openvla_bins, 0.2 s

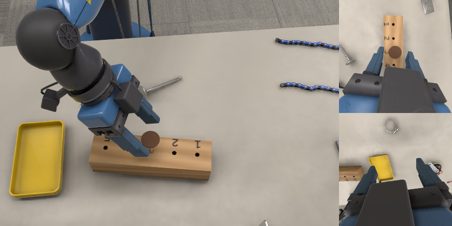R -323 93 481, -1 51 86, -100 8 -6, 94. L -42 35 583, 48 56 68, -25 83 -51, 54. Camera 636, 1 -51 -86

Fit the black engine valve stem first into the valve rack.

128 128 128 128 128 128 255 120 114 108 128 128 128 146
